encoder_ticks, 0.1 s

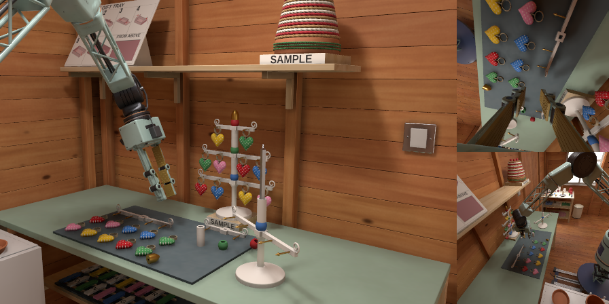R joints -22 46 87 -29 54 122, 867 188 150, 8 -39 -92, 99 15 2, 42. Torso joints 157. Base. Camera -80 -737 510, 80 57 -17, 58 -81 1
1803,2576,3043,1720,2665,3432,42,157,0,0,2048

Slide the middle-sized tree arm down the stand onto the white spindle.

1783,2612,2976,1776,2688,3435,42,157,0,0,2048
